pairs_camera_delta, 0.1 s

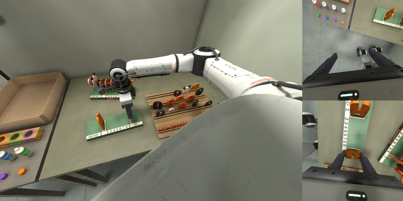R -116 59 603, 0 65 76, -29 -73 62, 57. L -399 175 172, 0 65 76, 79 -47 40, 128. Base. Head -38 49. Camera 588, 0 -65 -76

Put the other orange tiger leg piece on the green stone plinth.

R: position x=+0 y=+0 z=+0 rotation rx=+0.0 ry=+0.0 rz=+0.1 grip=+15 | L: position x=+0 y=+0 z=+0 | base forward=+0 left=+0 turn_left=+0.0
